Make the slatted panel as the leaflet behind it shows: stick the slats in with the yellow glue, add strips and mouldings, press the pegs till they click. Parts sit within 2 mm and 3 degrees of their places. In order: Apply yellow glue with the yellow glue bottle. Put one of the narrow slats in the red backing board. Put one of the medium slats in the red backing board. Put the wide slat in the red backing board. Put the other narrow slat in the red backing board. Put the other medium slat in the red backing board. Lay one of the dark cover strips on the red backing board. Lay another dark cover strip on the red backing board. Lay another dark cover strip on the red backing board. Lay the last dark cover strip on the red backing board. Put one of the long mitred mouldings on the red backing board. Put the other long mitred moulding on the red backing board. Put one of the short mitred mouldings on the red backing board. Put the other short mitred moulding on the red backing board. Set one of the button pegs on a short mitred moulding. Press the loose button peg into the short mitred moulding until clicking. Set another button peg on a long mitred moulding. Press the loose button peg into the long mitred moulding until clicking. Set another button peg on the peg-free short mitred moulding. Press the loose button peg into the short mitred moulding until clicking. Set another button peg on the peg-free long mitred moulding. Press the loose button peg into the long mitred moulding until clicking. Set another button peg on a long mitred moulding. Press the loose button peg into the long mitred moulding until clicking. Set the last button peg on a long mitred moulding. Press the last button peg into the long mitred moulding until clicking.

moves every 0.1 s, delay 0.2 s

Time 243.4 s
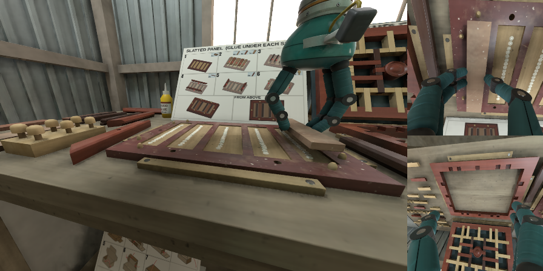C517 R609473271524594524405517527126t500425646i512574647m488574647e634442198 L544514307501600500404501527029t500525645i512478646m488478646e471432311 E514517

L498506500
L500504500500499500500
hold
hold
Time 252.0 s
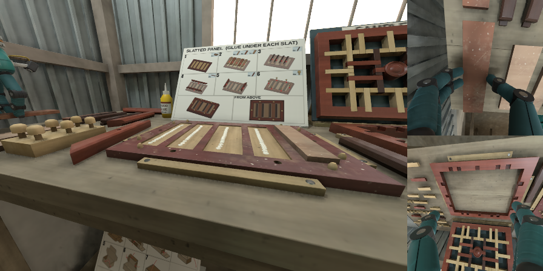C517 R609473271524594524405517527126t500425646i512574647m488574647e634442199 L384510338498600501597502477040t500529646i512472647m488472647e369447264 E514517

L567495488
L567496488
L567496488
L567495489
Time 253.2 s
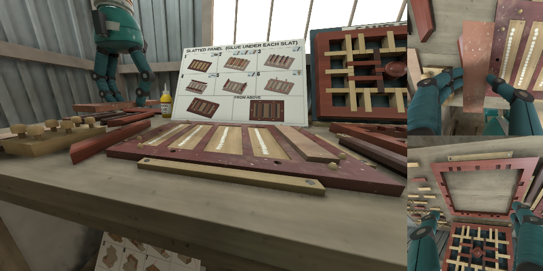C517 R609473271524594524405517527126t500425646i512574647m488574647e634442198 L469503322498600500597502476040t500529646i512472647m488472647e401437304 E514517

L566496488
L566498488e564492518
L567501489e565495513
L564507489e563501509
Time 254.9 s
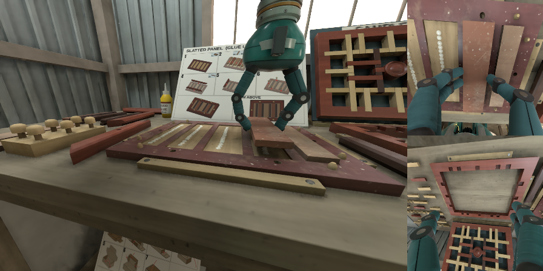C517 R609473271524594524405517527126t500425646i512574647m488574647e634442198 L529514311500600500597500476040t500529646i512472647m488472647e456439318 E514517

L501504500500500500500
L500503500
L500502500
hold
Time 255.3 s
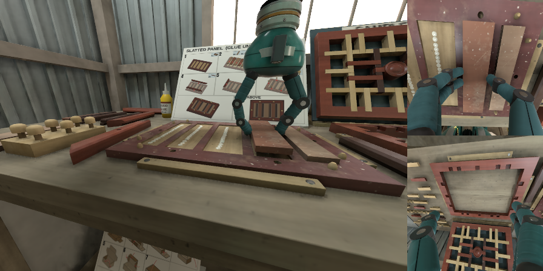C517 R609473271524594524405517527126t500425646i512574647m488574647e634442198 L530516311500600500597500475040t500529646i512472647m488472647e456441318 E514517

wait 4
Lt500494498i500504499m500504499
L500500500t500499500i500501500m500501500
Lt500502500i500498500m500498500
Lt500503500i500497500m500497500
Lt500503500i500497500m500497500
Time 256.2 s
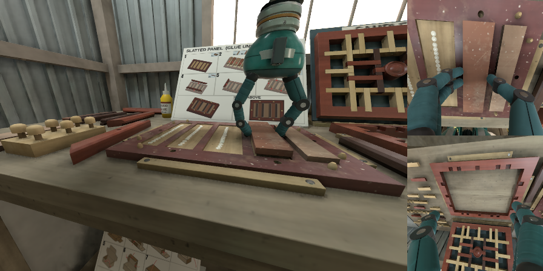C517 R609473271524594524405517527126t500425646i512574647m488574647e634442198 L530516311500600500597500475043t500531646i512471647m488471647e457441318 E514517

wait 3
Lt500502500
hold
hold
L497489500t500510500i500492500m500492500
L491478501t500513500i500491500
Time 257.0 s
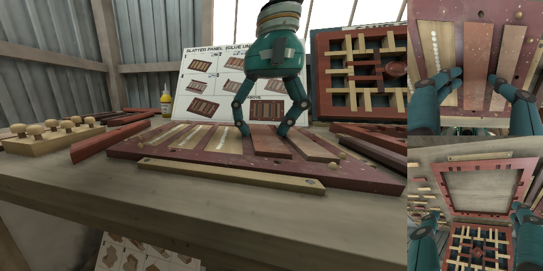C517 R609473271524594524405517527126t500425646i512574647m488574647e634442198 L530516311500600500597500475047t500532645i512468647m488468647e457441318 E514517

L472474503t500508500
L452478505t500502500
L440484507t500499500e440490494
L437489507e438493489
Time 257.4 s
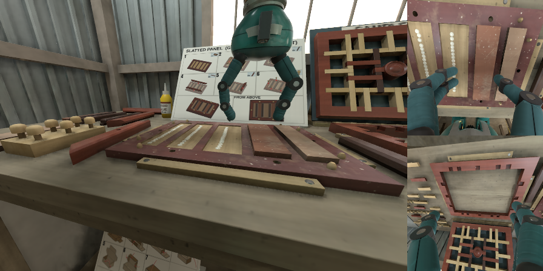C517 R609473271524594524405517527126t500425646i512574647m488574647e633442198 L518507313501600501597500475066t500543646i512460647m488461647e444436317 E514517

L436493506t500499500e437498485
L436496506e438503481
L435497507499500502500e440504476
L435497507
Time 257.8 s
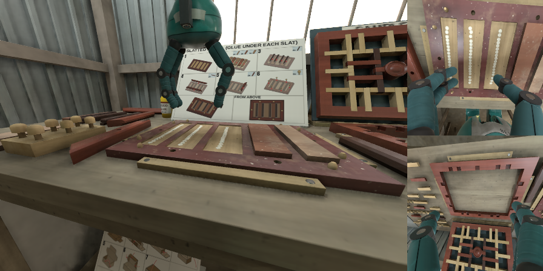C517 R609473271524594525405517527126t500425646i512574647m488574647e634442198 L491503316501600501597499475065t500542646i512459647m488460647e416435311 E514517

L436496507500500501500
L437497506
L436497506
L436497507
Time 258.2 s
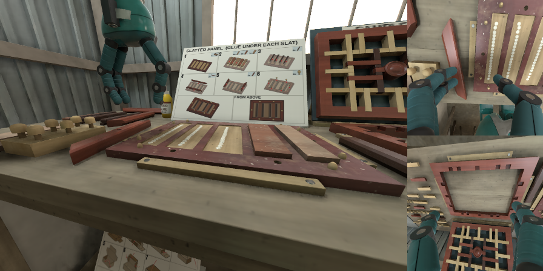C517 R609473271524594524405517527126t500425646i512574647m488574647e634442198 L463502319500600500597500475065t500542646i512459647m488460647e391439297 E514517

L436497507
L436497507500500502500
L436498507
L437500506
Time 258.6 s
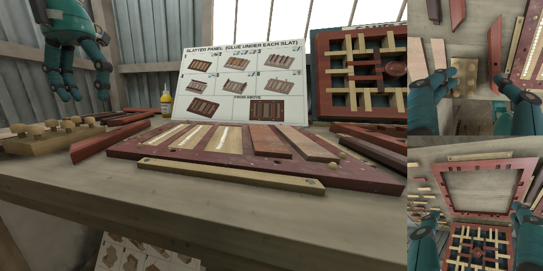C517 R609473271524594524405517527126t500425646i512574647m488574647e634442198 L436500322500600500597500475065t500542646i512459647m488460647e375444277 E514517

L439502506e485510466
L444504505e489510472
L457507505e493508481
L470510503
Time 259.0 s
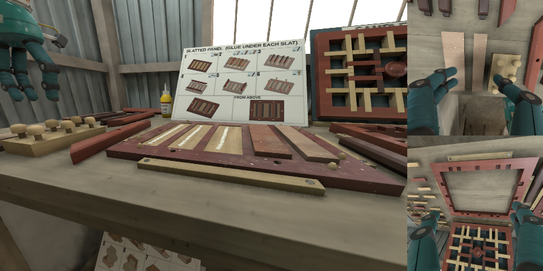C517 R609473271524594524405517527126t500425646i512574647m488574647e634442198 L410501325499600500597501475065t500542646i512459647m488460647e368448262 E514517

L484510502
L494509501
L499506501
L500504500
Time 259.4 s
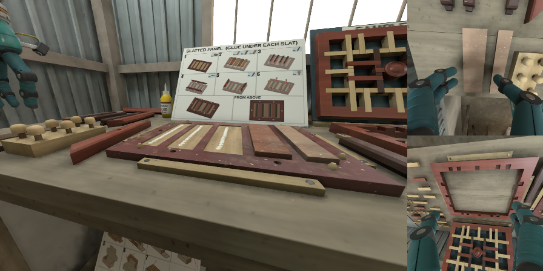C517 R609473271524594524405517527126t500425646i512574647m488574647e634442198 L401505326499600500597501475065t500542646i512459647m488460647e367450259 E514517

L500502500
hold
hold
L500511501500499500500
L499522501
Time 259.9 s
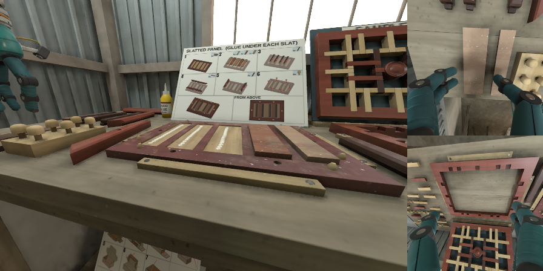C517 R609473271524594524405517527126t500425646i512574647m488574647e634442198 L401506326499600500597501475065t500542646i512459647m488460647e367449259 E514517

L499528501500499500500
L499527500
L500520500
L500512500
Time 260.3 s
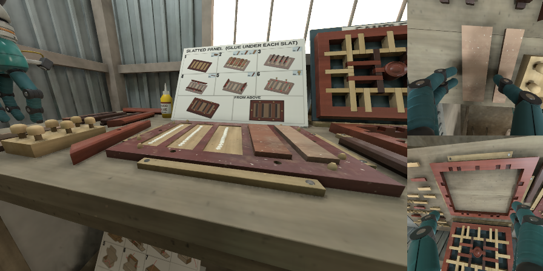C517 R609473271524594524405517527126t500425646i512574647m488574647e634442198 L401516326499600500597501477065t500542646i512459647m488460647e368449260 E514517

L500506500
L500504500
hold
Lm500499500
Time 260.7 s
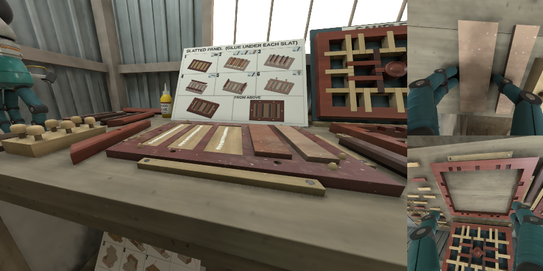C517 R609473271524594524405517527126t500425646i512574647m488574647e634442198 L401520326499600500597501476065t500542646i512459647m488460647e368449260 E514517

hold
Li500501500
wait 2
Lt500495500i500505500m500505500
hold
Li500505500
Lt500495500i500505500m500505500
Lt500495500i500505500m500505500
Lt500495500i500505500m500505500
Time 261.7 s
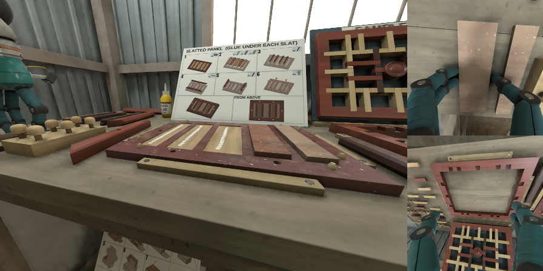C517 R609473271524594524405517527126t500425646i512574647m488574647e634442198 L401520327499600500597501476059t500539645i512463647m488463647e368449260 E514517

Lt500495500i500505500m500505500
Lt500499500i500501500m500501500
Lt500494499i500504499m500504499
Lt500490498i500507498m500507498
Lt500488497i500509498m500509498
Lt500488498
Lt500488498m500508499
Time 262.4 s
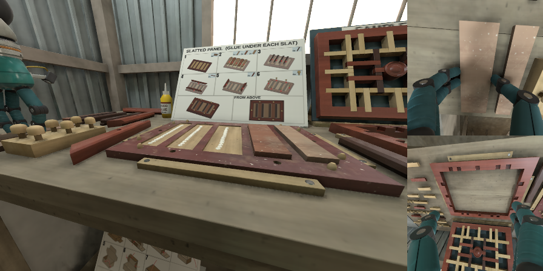C517 R609473271524594524405517527126t500425646i512574647m488574647e634442198 L401520326499600500597501476053t500537645i512467646m488467646e368449260 E514517

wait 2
L500489500
L504475499
L520464498
L538462497
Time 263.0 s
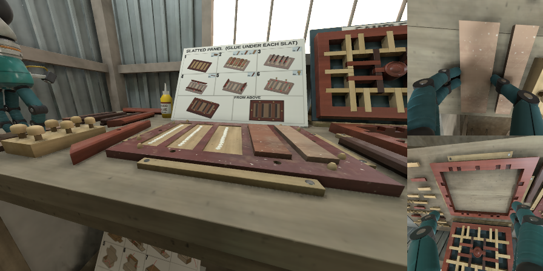C517 R609473271524594524405517527126t500425646i512574647m488574647e634442198 L401517326499600500597501476052t500536645i512467646m488467646e368449259 E514517

L553471496
L561484495
L564494495
L564499495500501499500
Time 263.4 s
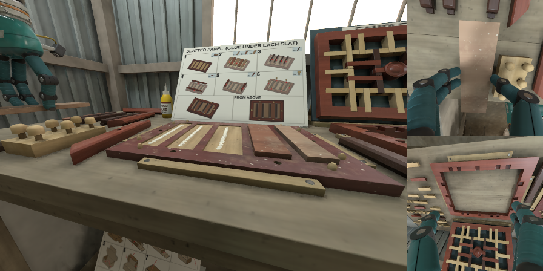C517 R609473271524594524405517527126t500425646i512574647m488574647e634442198 L419504325498600501597502476052t500536645i512467646m488467646e371446269 E514517

L565502495e528488544
L565503495
L565503495
L564505494
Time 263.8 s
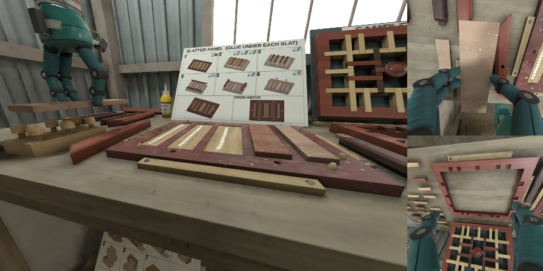C517 R609473271524594524405517527126t500425646i512574647m488574647e634442198 L446504322498600501597502476052t500536645i512467646m488467646e383441288 E514517

L565504495e550489540
L565504495500501499500e555489536
L564504494e557491531
L564505494
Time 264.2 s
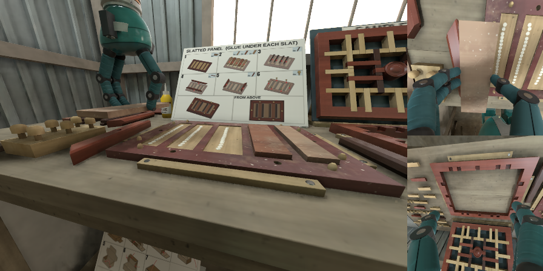C517 R609473271524594524405517527126t500425646i512574647m488574647e634442199 L474505320498600500597502476052t500536645i512467646m488467646e405437306 E514517

L561507495
L556508495
L544508496
L531509497e529501505
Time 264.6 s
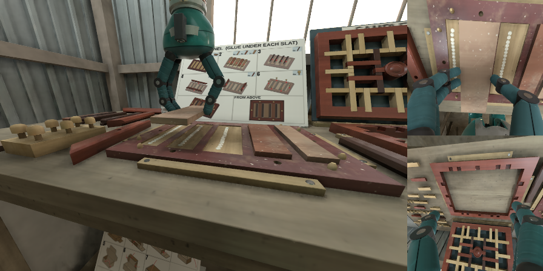C517 R609473271524594524405517527126t500425646i512574647m488574647e634442198 L501508317498600500597502475052t500536645i512467646m488467646e430437316 E514517

L518509499
L509508500
L503506500
L500503500
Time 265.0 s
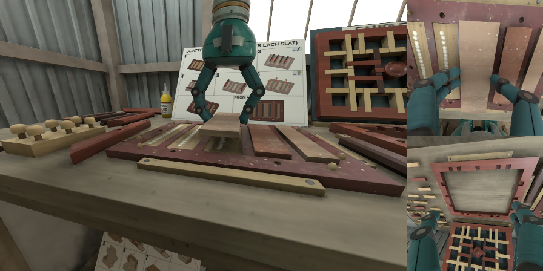C517 R609473271524594524405517527126t500425646i512574647m488574647e634442198 L513512316499600500597501475052t500536645i512467646m488467646e440438318 E514517

L499501500500500499500
hold
L500500500
hold
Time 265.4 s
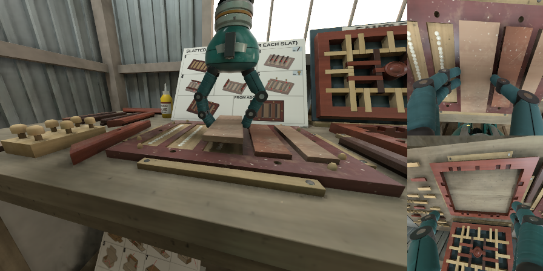C517 R609473271524594524405517527126t500425646i512574647m488574647e634442198 L513514316500600501597500475052t500536645i512467646m488467646e440438318 E514517

hold
L500504500
L500508500499500501500
L500507500
L500504500
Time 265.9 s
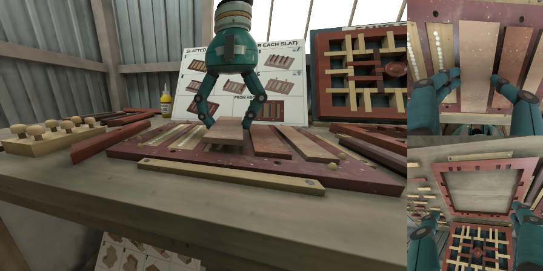C517 R609473271524594524405517527126t500425646i512574647m488574647e634442198 L513515316499600500597501475052t500536645i512467646m488467646e440439319 E514517

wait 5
Lt500494499i500504499m500504499
Lt500501500i500501500m500501500
Lt500502500i500499500m500499500
Lt500502500i500497500m500497500
Lt500502500i500497500m500497500
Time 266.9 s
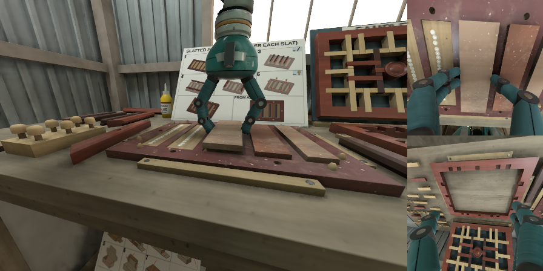C517 R609473271524594524405517527126t500425646i512574647m488574647e634442198 L513516316499600500597501475054t500538645i512466646m488466646e441440319 E514517

Lt500501500i500497500m500497500
Li500497500
Lm500498500
hold
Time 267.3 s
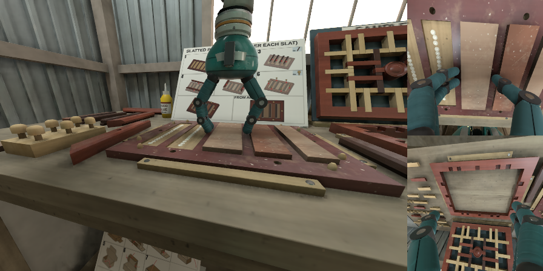C517 R609473271524594524405517527126t500425646i512574647m488574647e634442198 L513516316499600500597501475060t500539645i512462646m488463646e441440319 E514517

hold
L498489500
L491477500
L472474501
L452478503
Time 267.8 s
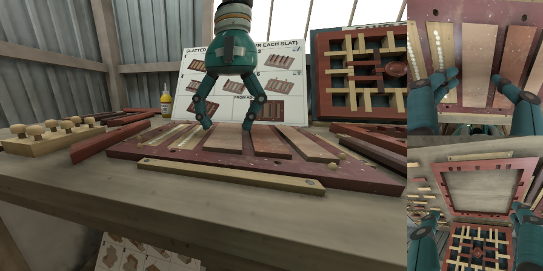C517 R609473271524594524405517527126t500425646i512574647m488574647e634442198 L512511316499600500597501475060t500539645i512462646m488462646e438438318 E514517

L441483504e441493482
L437489504500500501500e441495477
L436493504
L436494504
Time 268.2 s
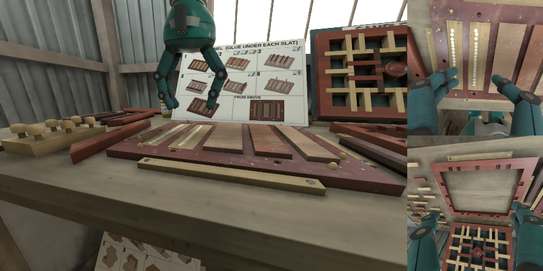C517 R609473271524594524405517527126t500425646i512574647m488574647e634442198 L489504318499600500597501475060t500539645i512462646m488462646e415435311 E514517

L435496504
L435497504
L436497504
L436496503500499501500
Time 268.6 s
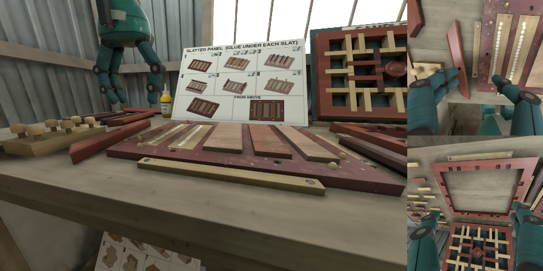C517 R609473271524594524405517527126t500425646i512574647m488574647e634442198 L461502320499600500597501475060t500539645i512462646m488462646e390439295 E514517

L436497503
L436498504
L439501504
L445504503
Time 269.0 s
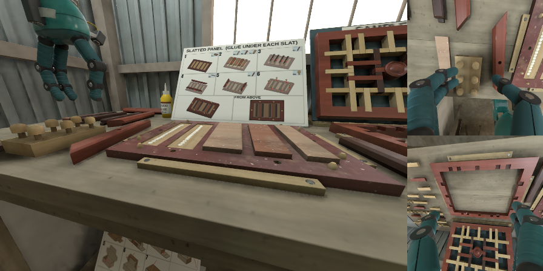C517 R609473271524594524405517527126t500425646i512574647m488574647e634442198 L433500321499600500597501476060t500539645i512462646m488462646e374445275 E514517

L457507502e489509474
L470509502e493508484
L484510502
L493510501
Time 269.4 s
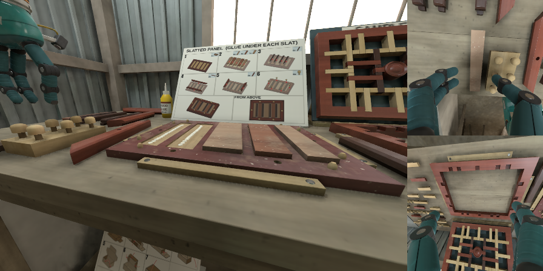C517 R609473271524594524405517527126t500425646i512574647m488574647e634442198 L414503323499600500597501476060t500539645i512462646m488462646e369448263 E514517

L498507500
L500504500
hold
hold
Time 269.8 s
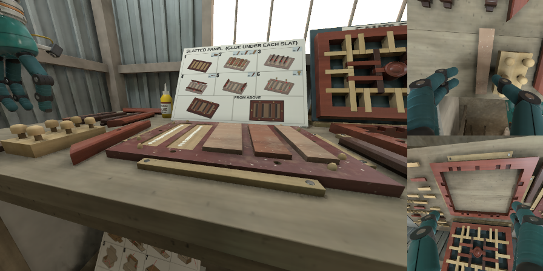C517 R609473271524594524405517527126t500425646i512574647m488574647e634442198 L412506323498600500597501476060t500539645i512462646m488462646e368449262 E514517

hold
L507511499501500501500t500495500i500505500m500505500
L512522499
L510527499t500495500i500505500m500505500
L505525500t500495500i500505500m500505500
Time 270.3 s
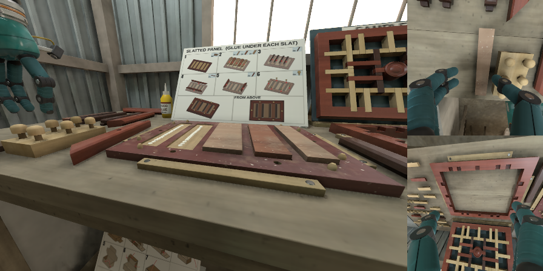C517 R609473271524594524405517527126t500425646i512574647m488574647e634442198 L414510323498600501597503476056t500537645i512464646m488464646e369448264 E514517

L502517499t500495500i500505500m500505500
L501508500t500500501i500500501m500501500
L498503501t500497500i500503500m500503500
L496501501t500492498i500506499m500506499
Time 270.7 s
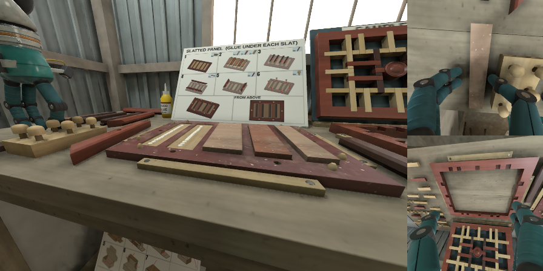C517 R609473271524594524405517527126t500425646i512574647m488574647e634442198 L416518322498600501597502476044t500530645i512469646m488470646e369448265 E514517

L493500501t500488497i500510498m500509498
L492500502t500502500i500501500m500500501
L493500502t500506502i500497501m500497501
L494500501
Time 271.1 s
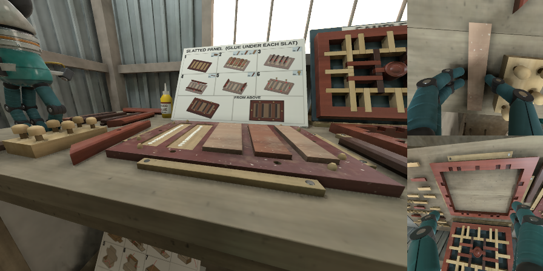C517 R609473271524594524405517527126t500425646i512574647m488574647e634442198 L414519323498600501597502476030t500523643i512476645m488476645e369448264 E514517

L498497500
L502493499
L503489500
L502486500
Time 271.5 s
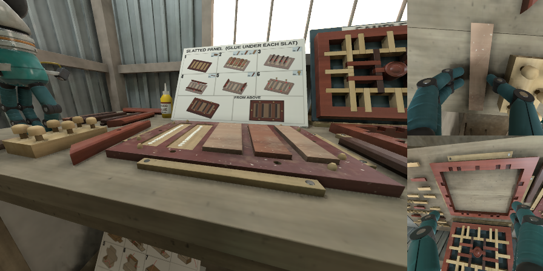C517 R609473271524594524405517527126t500425646i512574647m488574647e634442198 L413518323498600501597502476041t500530646i512472647m488472647e369448263 E514517

L501491500
L500497500
L500500500
hold
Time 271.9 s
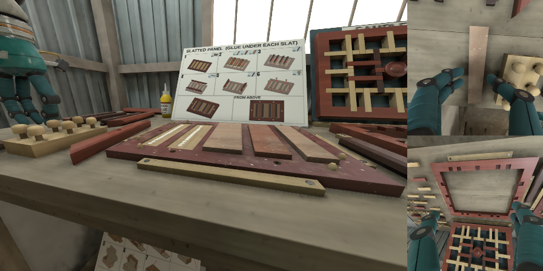C517 R609473271524594524405517527126t500425646i512574647m488574647e634442198 L413514323498600501597502476041t500530646i512472647m488472647e369448263 E514517

hold
L501508499i500499500m500499500
L502515499
L502516500
L501512500
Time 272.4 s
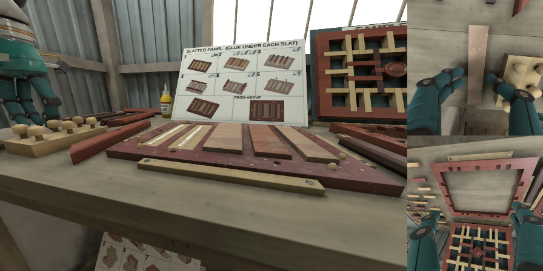C517 R609473271524594524405517527126t500425646i512574647m488574647e634442198 L414517323498600501597503476041t500530646i512471647m488471647e369448264 E514517

L500507500
L500503500
L500502500
Lt500501500
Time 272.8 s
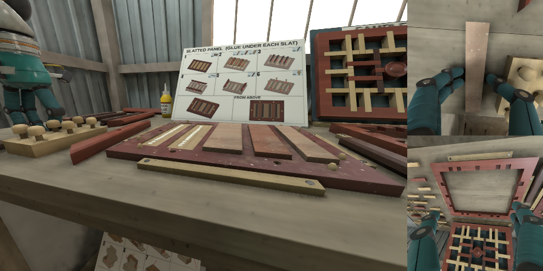C517 R609473271524594524405517527126t500425646i512574647m488574647e634442198 L414520323498600501597502476041t500529645i512471647m488471647e369448264 E514517

L499502500
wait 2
Lt500501500
Lt500497500i500504500m500504500
Lt500496500i500505500m500505500
Li500505500m500505500
Lt500495500i500505500m500505500
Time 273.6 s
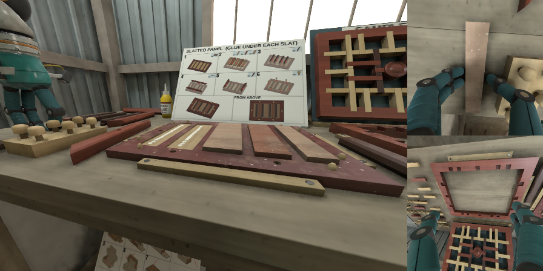C517 R609473271524594524405517527126t500425646i512574647m488574647e634442198 L414520323498600501597502476038t500529645i512474647m488474647e369448264 E514517

Li500505500m500505500
Lt500495500i500505500m500505500
Lt500499500i500501500m500501500
Lt500495499i500503499m500503499
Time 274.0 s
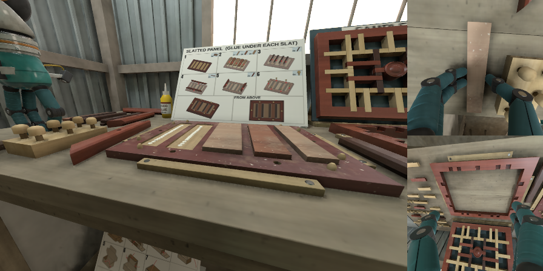C517 R609473271524594524405517527126t500425646i512574647m488574647e634442198 L414520323498600501597502476031t500527646i512479647m488479647e369448264 E514517

Lt500491497i500506498m500506498
Lt500488496i500508497m500508497
hold
Lt500489497i500508498m500508498
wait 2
L500487500499500500500e499503499
L503473502
L517460509
L532458516
